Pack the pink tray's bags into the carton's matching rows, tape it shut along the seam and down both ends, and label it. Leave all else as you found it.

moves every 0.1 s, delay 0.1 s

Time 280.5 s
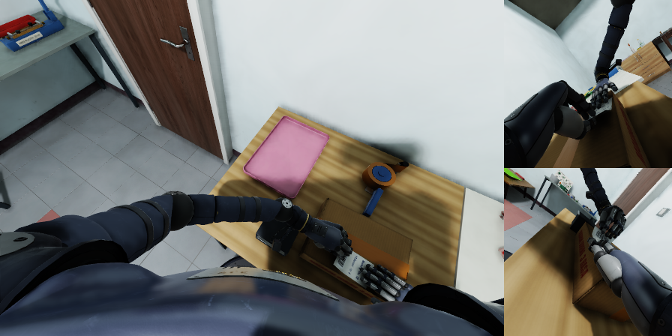C560 R593682242468591527431458559031t555604574i526644596m504655601r482646597l461621588e575607180 L562663268561571464439571536003t514465624i521448624m504446625r488448621l472448609e447617288 E507560

Rl500502497 Lt501513501i500487501r500489500l500484500
Ri501498503m500497503 Lt502512500m500492501r500490500l501488500
Rr500499500l499502497 Lt502510501r499494500l501494499
Ri500498503m500496504r500500499l499502497 Lt502510500
Rr500499501 Lt502509501
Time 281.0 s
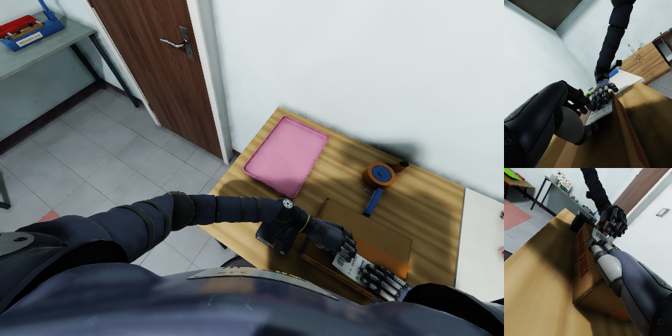C560 R593682242468591527431458559031t555604574i527644597m504654601r482645597l461621588e575607180 L562662268561570464440571536024t514473623i521434625m504434625r487434621l472432609e447617288 E507560

Rr500498502 Lt502509501
Rm501496505r500499501l499502496 Lt502509502
Rm501495505l499503496 L498501501t502509502
R500502500r500499501 L495500503
Rm501496505r501499502l500502497 L490498506
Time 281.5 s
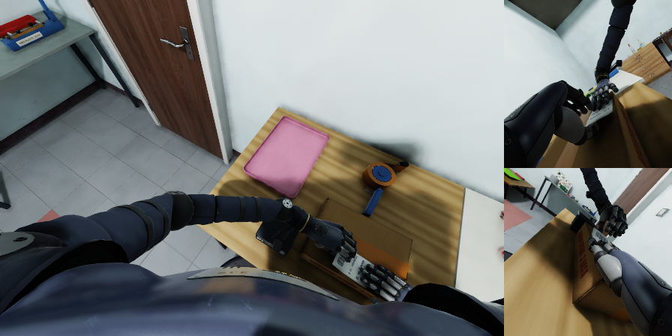C560 R593682242468591527431458559030t555604574i527644597m504654601r482645597l460622587e575607180 L562662268561570464440571536027t516476624i521434625m504434625r487433621l472431609e447617289 E507560

Ri500498502m500495506l500502497 L485496510
R499502500l500502498 L481493512t499506501
R493502503m500495505 L475488515t499503501
R487502507i500498501r500499501 L470483518t499495500
R483502509l500502498 L466480520t499490499
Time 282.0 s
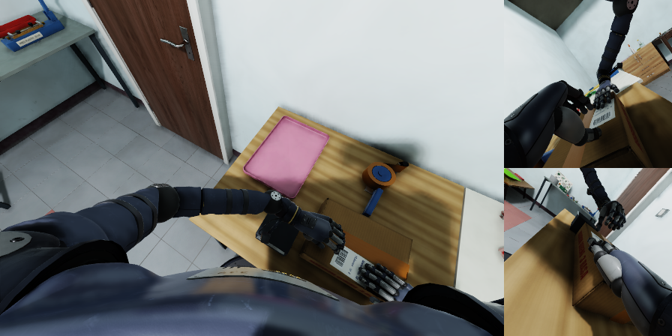C560 R591682243467590528431457559030t555604574i527643597m504653602r483645598l460623585e574607180 L552658274561571464439571536034t516483625i521434625m504434625r487433621l472431609e438615293 E507560

R482502510m501495505 L464478521
R481502510i500499501m501495506 L466479521
R481502511i500500501 L470481519
R482502510 L477486514
R483502510i500499502m500496505e493499497 L484491509
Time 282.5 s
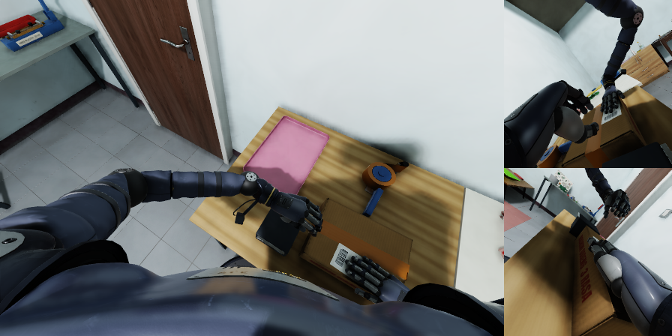C560 R582682248468591528431458559030t555604574i527643597m505653602r482645598l460624584e569608179 L535647284561571464439571536025t515474624i521434625m504434625r487433621l472431609e420607299 E507560

R482502510 L492495504
R482501510
R483502509m500495505r500499500
R486502508
R491502505
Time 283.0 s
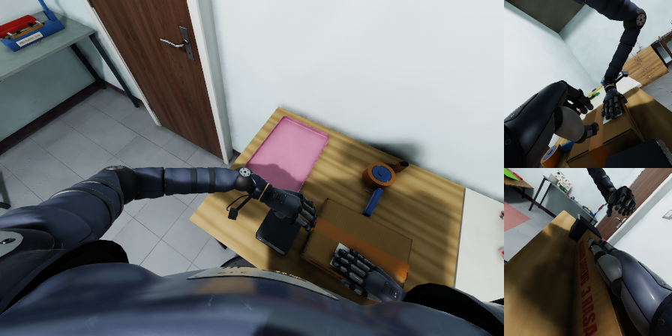C560 R574682253468591528431457559030t555604574i527643597m504653603r482644598l460624584e565609178 L531645286561571464439571536025t515473624i521434625m504434625r487433621l472431609e416605300 E507560

Ri500499501m500497504r500499502
Rm500497503r500499501
Rm500497503r500499502
R499500500r500500501 L500500501t500504500i500495500m500495500r500496500l500496500
R499491499r500500501 L497497506t500512500i500487500m500487500r500487500l500487500
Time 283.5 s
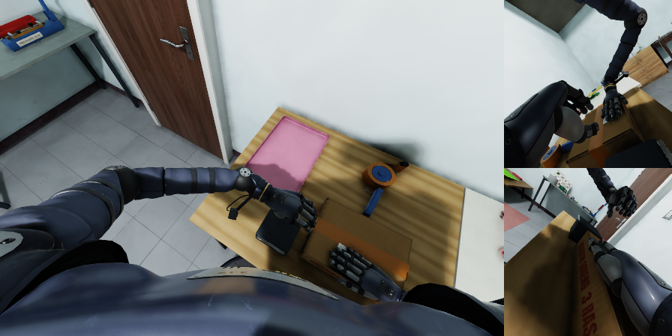C560 R572682254468590528431457559029t555604574i527643597m504652604r482644598l460624584e564609179 L532645286561571464439571536025t515474624i521434625m504434625r487433621l472431609e416605300 E507560

R501481499m501498501r500500499 L494495511t500520500i500479500m500480500r501482501l500480500
R506471498498501498500i500501499m501500498r500501499 L491493514t500518500i500482500m500482500r501485501l501485500
R513467495498502498500m500505494r500501499 L490493514r500489500
R527470489497504498500 L491492514l500497499
R540477485497506497500m500505494r500500499 L491493514
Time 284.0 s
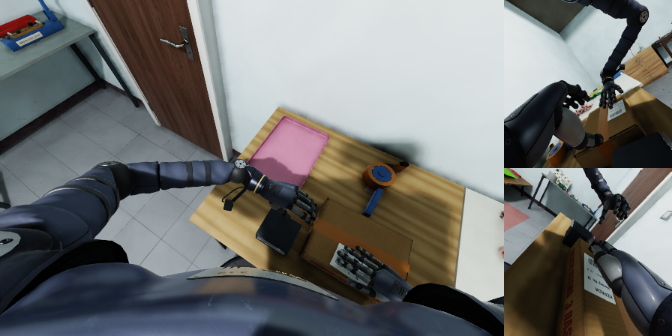C560 R576670252471592526431461561027t555604574i527643597m505649608r482645597l460624584e565604173 L528642292561571464439571536069t515495624i521411626m504411626r488412622l473410609e414603301 E507560

R547481483496508497500m500504495r500500499 L493494513
R548483483496508497500m500504495r500500499 L494495511
R548482483496508497500 L496496507
R547482483496507497500r500500501e512494499
R547482482496507496500e510499503
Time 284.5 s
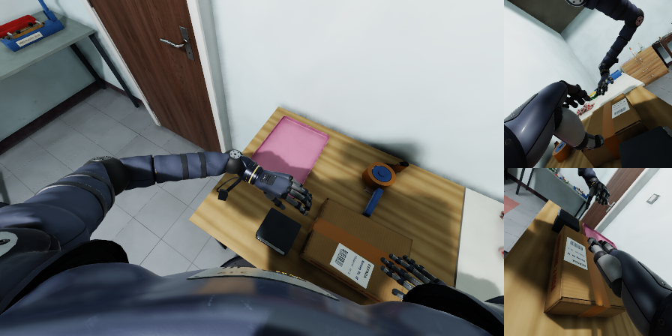C560 R601660243479595523439469573028t555604574i527643597m505650606r482645597l460624584e572597169 L525639297561571464439571536071t515496624i521411626m504411626r487410622l472409609e411600302 E507560

R547483483496507496500e512499503
R545483484496507496500e512502506
R542485485496507497500e513501506
R533488488497506498500r500500499
R522492492498504498500
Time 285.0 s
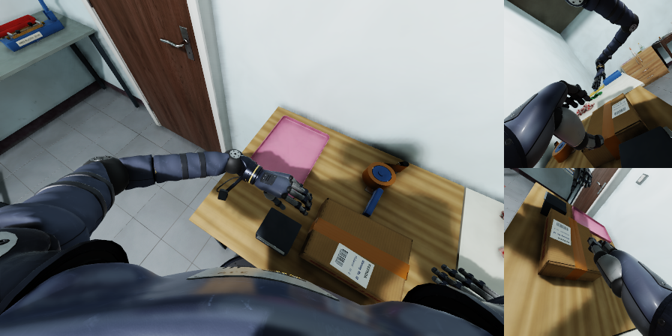C560 R625651234487597519447477582028t555604574i527643597m505650606r482645598l460624584e579597171 L525639297561571464439571536071t515496624i521411626m504411626r487410622l472409609e411600302 E507560

R511496496
hold
hold
Rr500500501
hold
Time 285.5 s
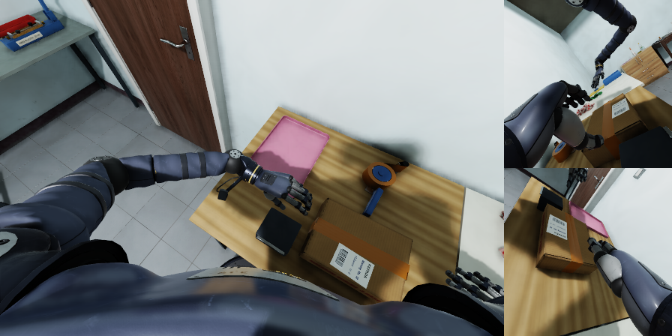C560 R629649233489598518449479583028t555604574i527643597m505650606r482645597l460624584e582595172 L525639297561571464439571536071t515496624i521411626m504411626r487410622l472409609e411600302 E507560

hold
hold
Rr500500499
R500499500
Rr500500499
hold
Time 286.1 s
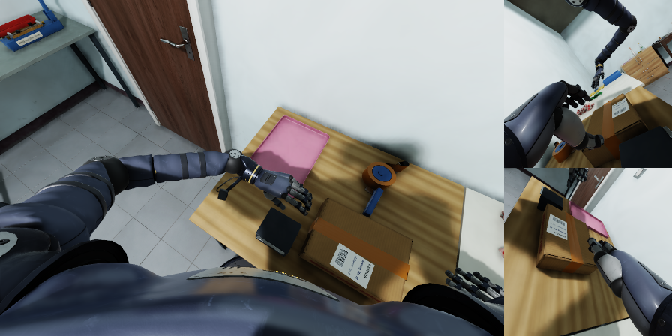C560 R629649233489598518449479583028t555604574i527643597m505650606r482645597l460624584e582595172 L525639297561571464439571536071t515496624i521411626m504411626r487410622l472409609e411600302 E507560

hold
hold
hold
hold
hold
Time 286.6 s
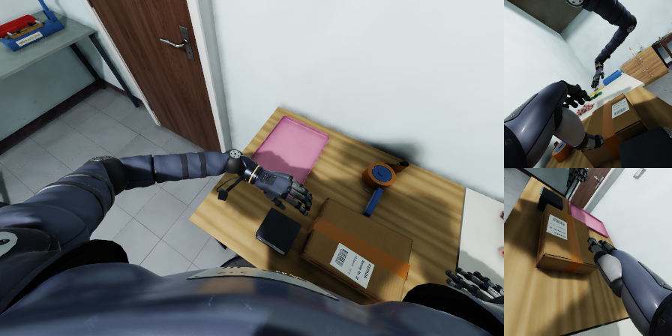C560 R629649233489598518449479583028t555604574i527643597m505650606r482645597l460624584e582595172 L525639297561571464439571536071t515496624i521411626m504411626r487410622l472409609e411600302 E507560

hold
hold
hold
hold
hold
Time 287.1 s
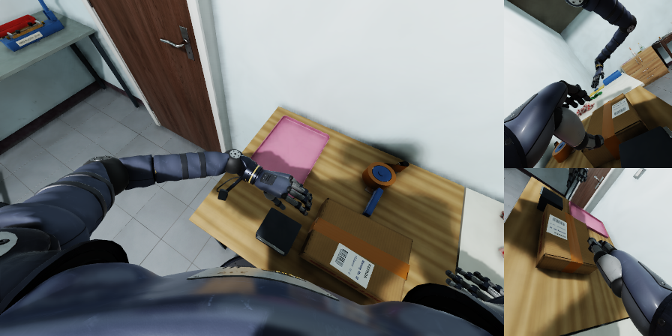C560 R629649233489598518449479583028t555604574i527643597m505650606r482645597l460624584e582595172 L525639297561571464439571536071t515496624i521411626m504411626r487410622l472409609e411600302 E507560

done
